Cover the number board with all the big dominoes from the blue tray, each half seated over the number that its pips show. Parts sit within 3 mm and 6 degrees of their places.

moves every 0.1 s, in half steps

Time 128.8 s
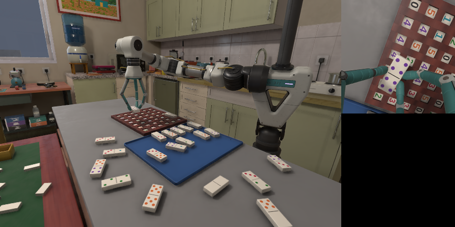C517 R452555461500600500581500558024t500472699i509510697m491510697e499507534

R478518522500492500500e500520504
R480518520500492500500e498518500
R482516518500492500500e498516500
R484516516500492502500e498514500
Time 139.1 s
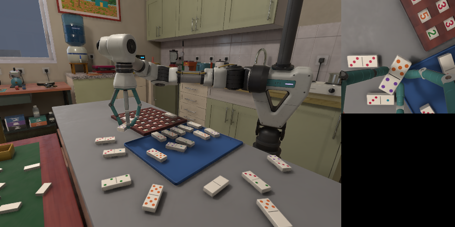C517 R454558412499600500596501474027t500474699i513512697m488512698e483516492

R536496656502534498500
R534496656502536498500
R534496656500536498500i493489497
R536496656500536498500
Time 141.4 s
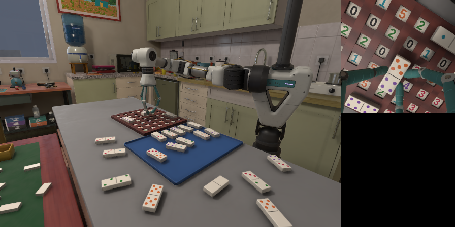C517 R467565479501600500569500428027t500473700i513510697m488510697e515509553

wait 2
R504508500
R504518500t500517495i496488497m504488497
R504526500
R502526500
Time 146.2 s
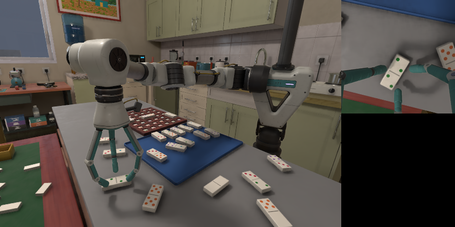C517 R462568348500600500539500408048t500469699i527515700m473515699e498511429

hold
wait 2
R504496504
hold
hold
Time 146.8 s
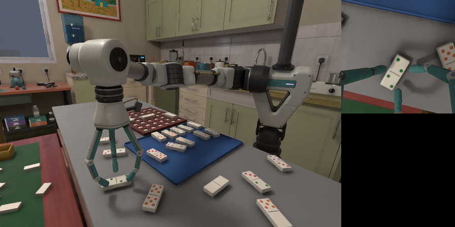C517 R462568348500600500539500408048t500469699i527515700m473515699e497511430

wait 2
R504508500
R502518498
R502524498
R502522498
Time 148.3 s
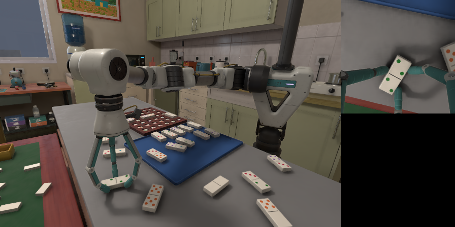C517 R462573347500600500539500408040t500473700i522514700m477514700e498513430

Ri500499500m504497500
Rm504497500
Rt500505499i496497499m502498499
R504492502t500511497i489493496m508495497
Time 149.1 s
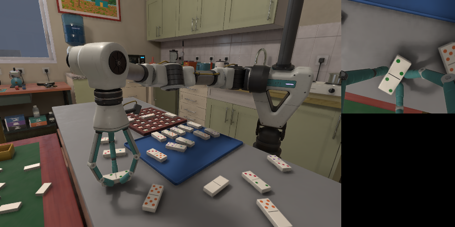C517 R462569348500600500540500409027t500474699i513511698m487511698e498512430

R501428554500474500500t500514497m505489497
R499436590500462500500i496487497m505488497
R497450620500456500500
R496468640500452500500
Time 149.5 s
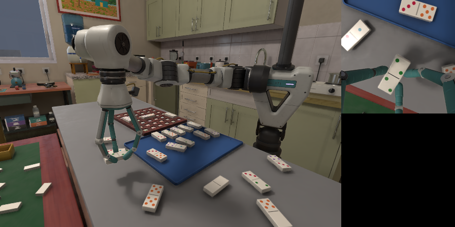C517 R461560361499600500557500418028t500472699i514510698m487510698e492509441

R496480650500450498500t500516496i489492496m510492496
R496490652500448498500
R496494652502448498500
R496496652502450500500
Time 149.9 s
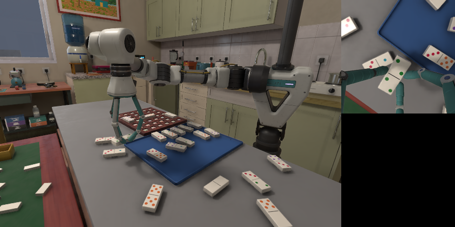C517 R459558385500600499578500437026t500473699i511511697m489511697e484512465

R496496652502450500500i492489496m508490496
R496496652500450500500
R496496652500448498500
R496496652502448498500
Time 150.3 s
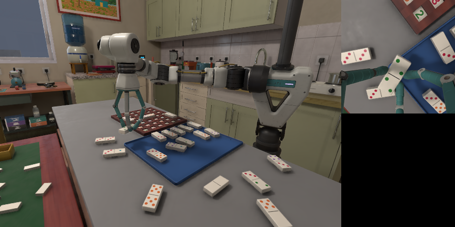C517 R458558408500600499592500460025t500473699i511511697m489511697e483514488

R496496652502448498500
R496496652502450500500i493489496m507490496
R496496652500450500500
R496496652500450500500
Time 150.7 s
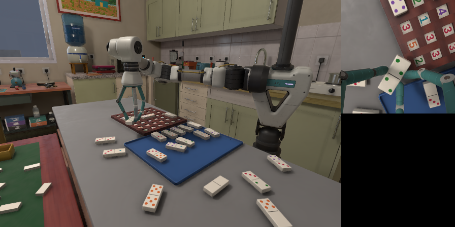C517 R456558432500600499599500487025t500473699i511511697m489511697e487515509

R494496652502450500500
R496496650502450500500i494488496m506490497
R496496650502448500500
R496496650500448500500
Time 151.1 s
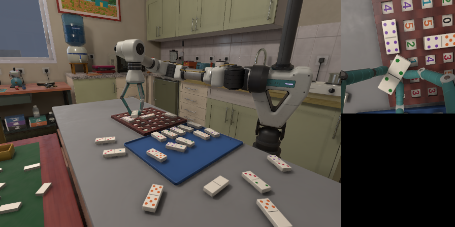C517 R455558453500600500599500511025t500473699i511510697m489510697e495514528

R494496652500448500500i491491496m508492497e569496601
R494496652500450500500e571500593
R496498652502450500500e573494585
R496502652502450500500e579476583
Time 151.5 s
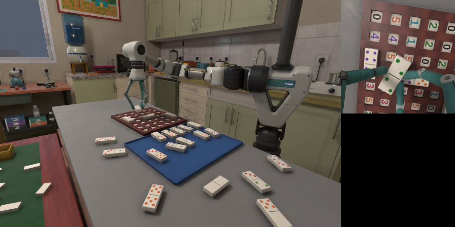C517 R454558477500600499593500537025t500473699i511511697m489511697e506513544

R496506648502450500500e583452577
R496510636500452500500e579444565
R497516620500458500500
R497524588500466500500
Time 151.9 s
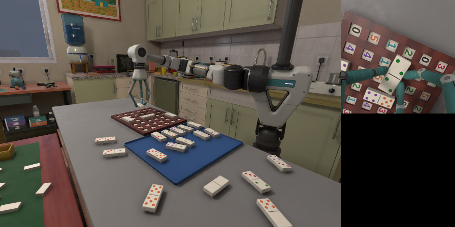C517 R452561501501600500579500562025t500473699i511511697m490511697e519506556

R499530560500474500500
R500524532500484502500
Ri492490496m506491496
hold
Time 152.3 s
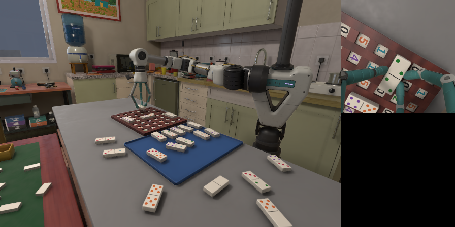C517 R452565506500600500573500569025t500473699i511511697m490511697e524504559

hold
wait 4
R502496498
hold
hold
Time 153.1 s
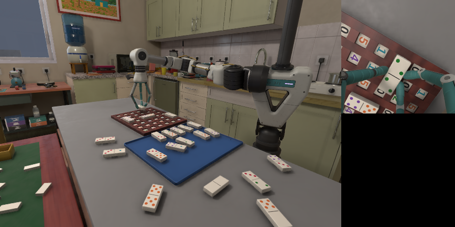C517 R452565506500600500573500569025t500473699i510511697m490511696e524504559

Ri493489496m506491497
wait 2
R502510500500498500500
R502522498
R502530498
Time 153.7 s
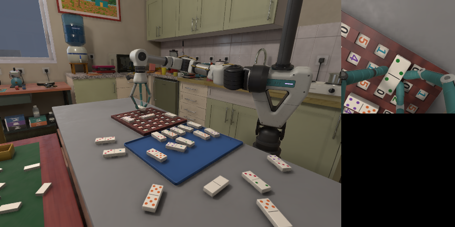C517 R452566506500600500572500569025t500473699i511511697m490511696e524505559

R502526498500498500500
R502520500
R502514500
hold
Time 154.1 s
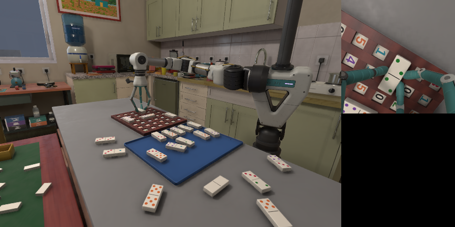C517 R451570506500600500572500570025t500473699i511511697m490511696e524505559

Rm505490498
hold
hold
Rt500508498i497494498m503495498
R502498500t500499500i500499500m500500499
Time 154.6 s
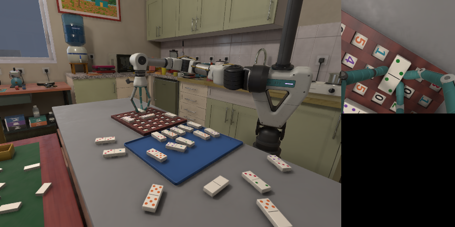C517 R451571506500600500572500570025t500473699i511511697m489511697e524505559

Ri501500500m499500500
R502496500t500499500i501501500m498501500
R502490500t500499500i502501500m498501500
R504480500t500498500i503501500m497501500
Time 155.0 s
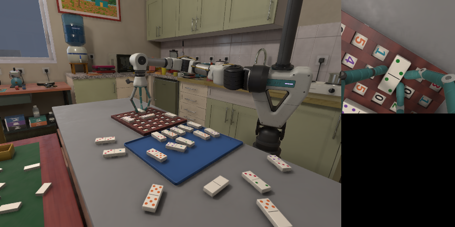C517 R451571506500600500572500570030t500471699i512512697m488512697e524505559

R506464496t500495500i511503501m490503501
R510450488t500496500i511503502m489503502e488504492
R526444464500498500500t500499500i510502502m490502502
R541444437t500503500
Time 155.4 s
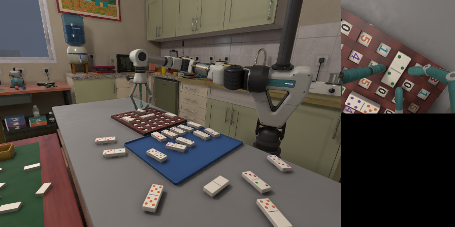C517 R452566505500600500572500570045t500466699i522515699m478515698e523505559

R561454409500496500500
R573466389500496500500i501500500
R581480379500496500500i501500500m499500500e460508468
R582490373500496500500e452516463
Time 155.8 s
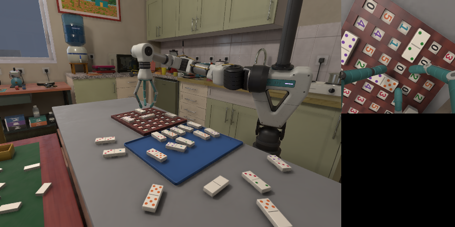C517 R461559491500600500570500571046t500469699i525515699m475515699e519504556

R582494373500496500500
R582496373
R582496373500496498500
R582498373498496498500
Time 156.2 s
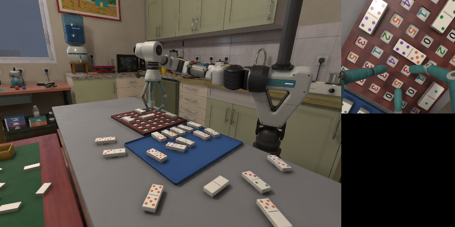C517 R475558469499600501569500573047t500469699i526515699m474515699e510507548

R584498373500496498500
R584498375498496500500
R584496373498496500500
R584498373500496500500
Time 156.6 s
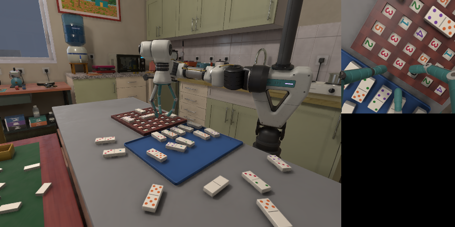C517 R486559452500600500567500574047t500469699i526515699m474515699e498511533

R584498373500496498500
R582500373500496498500e436536359
R582504375500496500500
R583510377498496500500
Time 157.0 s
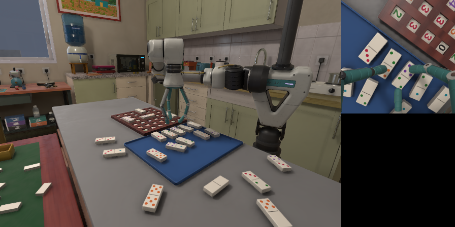C517 R500559429500600501565499576047t500469699i526515699m474515699e487518511

R575520387500496500500
R565532403e481512398
R547538431500496500500e489506438
R531540458
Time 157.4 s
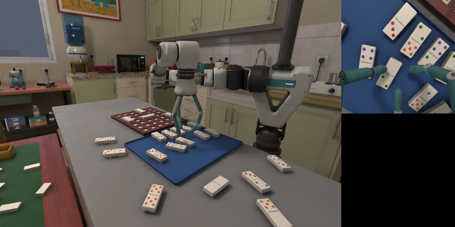C517 R511563413500600501564499577047t500469699i526515699m474515699e483520491

R516530480
R508516492498500500500
R504504498
hold
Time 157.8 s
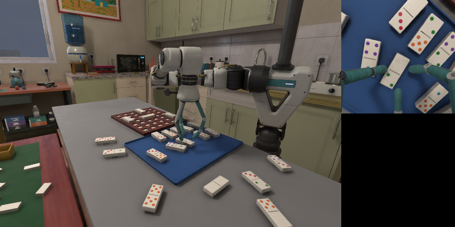C517 R513567410500600500563500577047t500469699i526515699m474515699e483521489

hold
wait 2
R504500500
Re504494508
Re506486512
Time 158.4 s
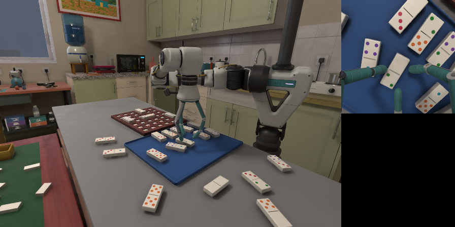C517 R513568410500600500564500577047t500469699i526515699m474515699e483521490

Re508476516
R502500502e510472518
Re512468518
R502500500e512462520
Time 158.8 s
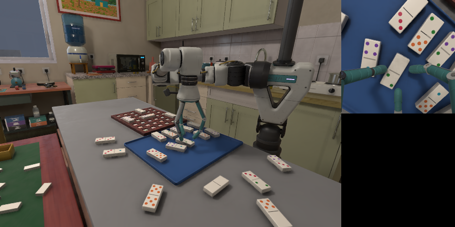C517 R512568410500600500564500577047t500469699i526515699m474515699e485517492

Re514462518
Re514458518
Re514458518
Re512456518
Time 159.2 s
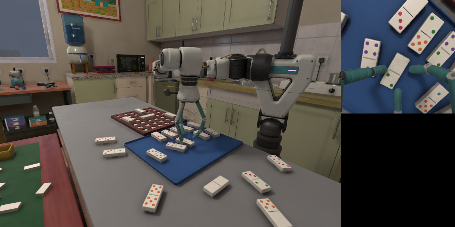C517 R513568410500600500563500577047t500469699i526515699m474515699e487510494

R502498502e512460516
Re510464514
R502496502e508470512
Re506476510
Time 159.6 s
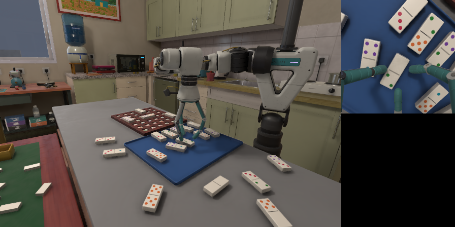C517 R513568411500600500564500577047t500469699i526515699m474515699e488504495

R502494500e506484508
Re504490506
hold
R504498500
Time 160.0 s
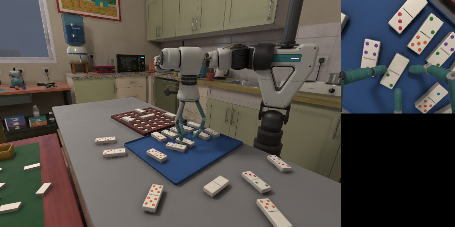C517 R513567411500600500564500577047t500469699i526515699m474515699e489502496

hold
hold
hold
R502504500
R502514498500498500500
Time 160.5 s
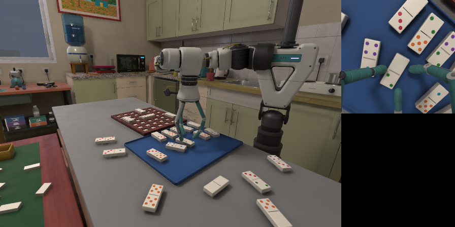C517 R513568410500600500564500577047t500469699i526515699m474515699e489502496

R502520498
R502518500
R502510500
R502504500
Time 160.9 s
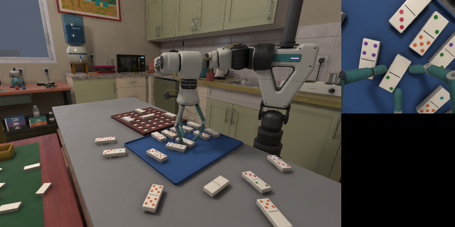C517 R513571410500600500563500578047t500469699i526515699m474515699e489503496

R502500500
hold
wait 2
R502498500t500505500i496498500m504498500
R502500500
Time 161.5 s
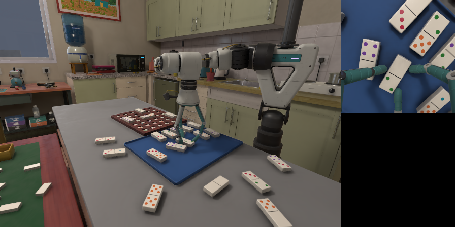C517 R512571410500600500563500578047t500469699i526515699m474515699e489503496

Rt500505500i496498500
Rt500499500i496497500m503498500
Rt500499500m499500500
Ri496497500
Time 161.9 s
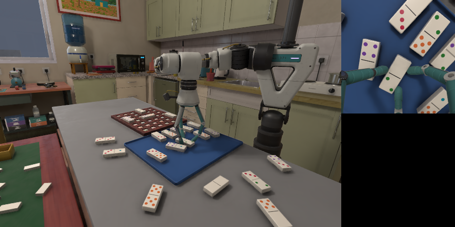C517 R512572410500600500563500578039t500472700i521513700m478513699e489503496

Rt500502500i499499500m501499500
Rt500508498i494495498m508495498
R504492502t500513497i487492496m515491496
R504486502t500515496i484489494m516490495
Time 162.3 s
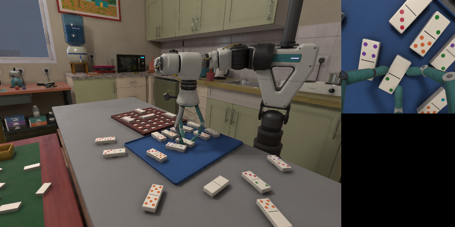C517 R512572410500600500563500578034t500473699i518512699m482512698e489503496

R504470502t500515496m511491496
R500454504500496500500t500517495i491489496m508490497
R490442520500484500500t500516496i493488497m506490498
R479436542500472500500i494487496m505489497
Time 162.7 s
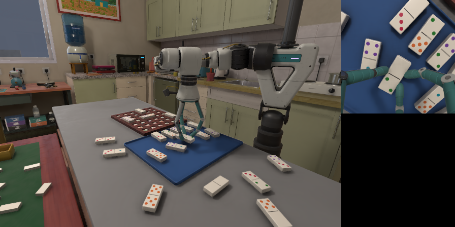C517 R512568411500600500562500578028t500474699i513512698m486511698e489502496

R465444572500460500500
R453456597500454500500i494486496m505488497
R443470611500450500500
R439482619500448500500i496486497m504488497
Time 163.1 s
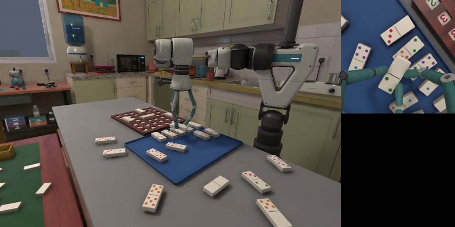C517 R505559423500600500542500591027t500473699i513510698m486510698e491497511

R439490621500446500500
R439494621502446502500
R439496621500446502500i496486497m502488498
R439496621500446502500
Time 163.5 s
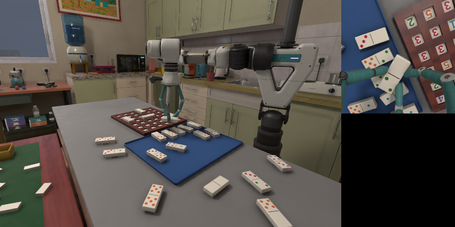C517 R496558440500600500518500598028t500473699i513510698m486510698e497492531

R439496621500446500500
R439496621502446500500i497486497e565466599
R439496619502446500500e565474589
R437496621500446500500e567474581
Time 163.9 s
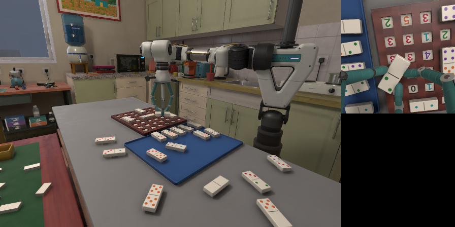C517 R486558458500600500489500599028t500472699i513510698m486509698e507486547

R437498621500446500500e567472575
R439498621500446500500e563476565
R439502621500446502500
R439504617500448502500
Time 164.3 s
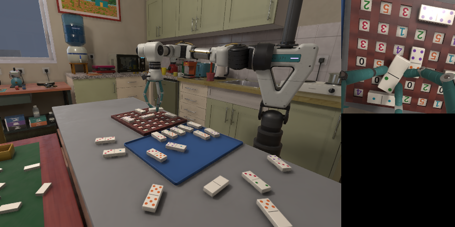C517 R474558479500600500457500590028t500472699i513509698m486509698e517482558

R445512609500450502500t500518495i497487497m501488498
R453520595502456502500
R467528570502464500500
R479530546502474500500
